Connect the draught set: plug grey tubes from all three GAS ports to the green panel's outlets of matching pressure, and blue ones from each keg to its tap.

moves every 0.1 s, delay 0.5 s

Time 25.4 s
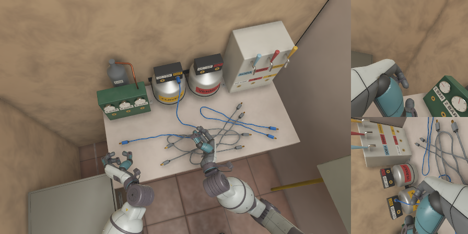C569 R519745332438475575539573556017t524532633i525585636m509554593e611820243 L431764310497551586600496506017t524468633i525416635m508446593e420771165

R501480501e456457451 L501478501e544504509
R501482500e466458460 L501481500e544500508
R500482499e477461471 L501481500e550500511
R500485499499501500500e491468482 L501485500e558501513
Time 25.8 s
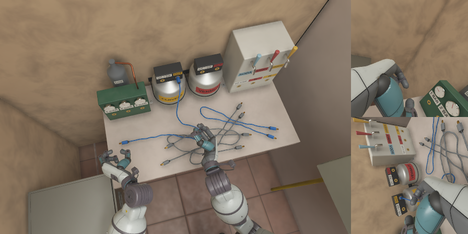C569 R518734331438473574538572558017t524532633i525585636m509554593e585815215 L431753310497550587600497506017t524468633i525416635m508446593e436782168

R501493500498501499500e504476489 L501495500499499499500e562501511
R501505502e509487493 L501506500498499499500e560506512
R500509501498500499500 L501510500e541508509
Le519508505
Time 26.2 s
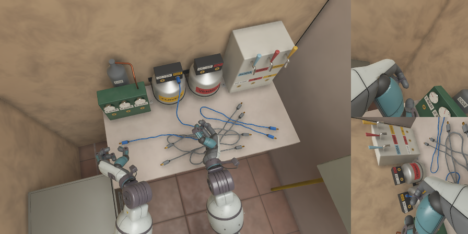C569 R519724332438472573537572559017t524532633i525585636m509554593e565798196 L431742310496549587600497506017t524468633i525416635m508446593e455784172

L498498501
hold
R500498500
B500499495
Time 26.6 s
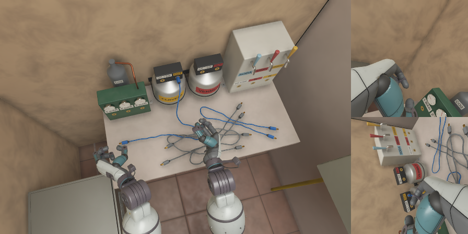C569 R519719331439473574538572558017t524532633i525585636m509554593e565787190 L431738310497550587600496506017t524468633i525416635m508446593e478784177

L501498500 B499496483
B498492468
B497489455
B496486443
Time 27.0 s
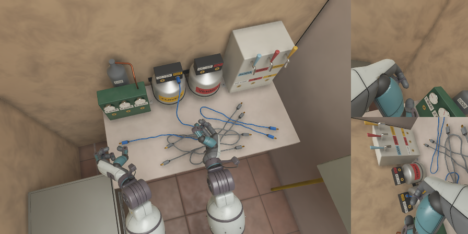C569 R518722331438475575539573556017t524532633i525585636m509554593e565788190 L431741310496551586600496507017t524468633i525416635m508446593e483786178

B495484433
B495482426
B495481422
B494481421
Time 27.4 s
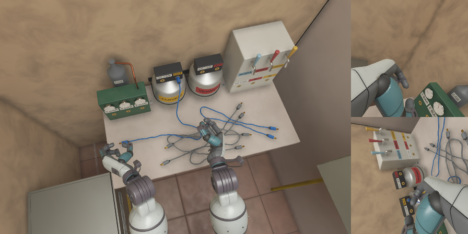C569 R527722334442475577541573555017t524532633i525585636m509554593e568788191 L438741316500551586600496502017t524468633i525416635m508446593e485786182

B494482423
B495483428
B496484435
B496487445
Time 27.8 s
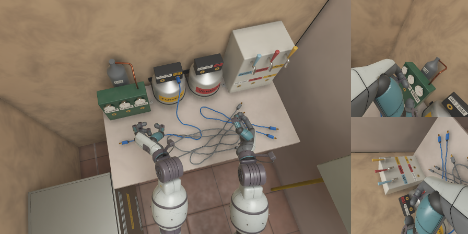C569 R566722341456475586550573546017t524532633i525585636m509554593e579788193 L475741340515551585599496484017t524468633i525416635m508446593e496786199

B497490457
B498493470
B499496485
hold
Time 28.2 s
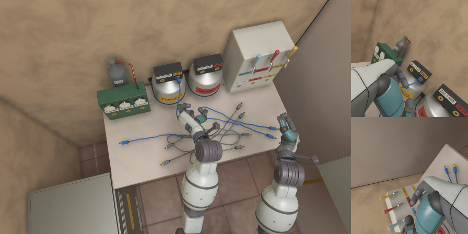C569 R613722340476475594559573534017t524532633i525585636m509554593e594788192 L525741359533551579593497463017t524468633i525416635m508446593e514786217

hold
hold
hold
hold
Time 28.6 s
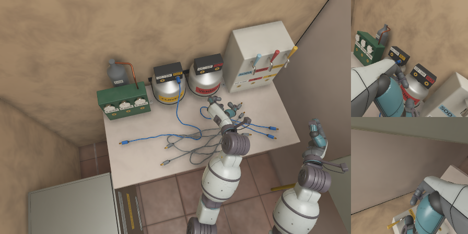C569 R640722334489475596563573526017t524532633i525585636m509554593e602788191 L555741364543551574587497451017t524468633i525416635m508446593e526786226

hold
hold
hold
L505510503e491499499
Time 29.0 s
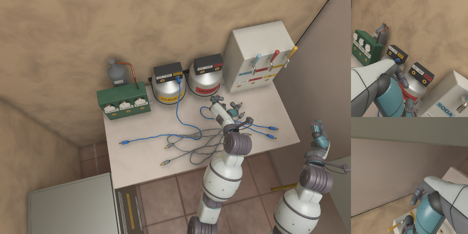C569 R641722334489475596563573526017t524532633i525585636m509554593e602788190 L556741364544551574587496451017t524468633i525416635m508446593e527786226

L511522507e485498499
L517534511498501501500e491500498
L520538513497502502500e503501499
L523541514496503504500e509501501
